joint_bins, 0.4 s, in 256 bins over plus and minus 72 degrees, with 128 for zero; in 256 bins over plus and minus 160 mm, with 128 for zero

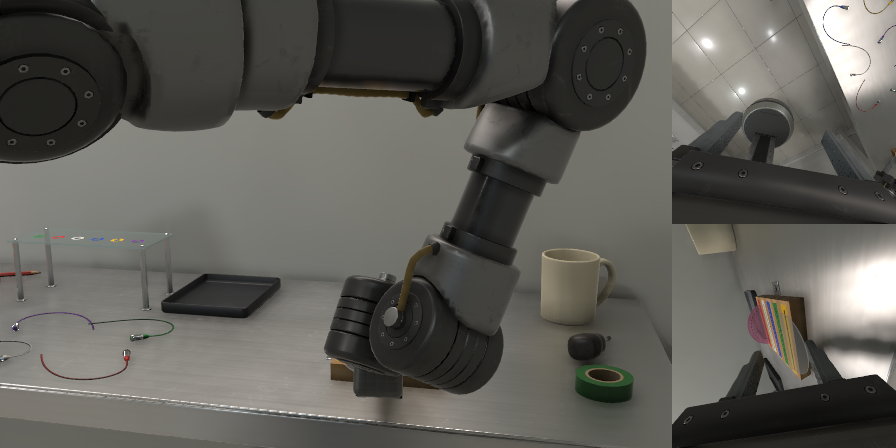R joints 38 94 -121 123 72 -46 -15, 308 -658 44, 70 -55 -46, -36 29 -89, 58. L joints 138 -16 -131 75 -44 57 -172, 525 -54 315, 0 0 -100, 0 -100 0, 110. Torso joints 693. Camera -354 -196 360, 84 -51 -20, -52 -86 -1

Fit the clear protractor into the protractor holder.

128 128 128 128 128 128 128 42 128 128 128 128 128 128 128 255 128
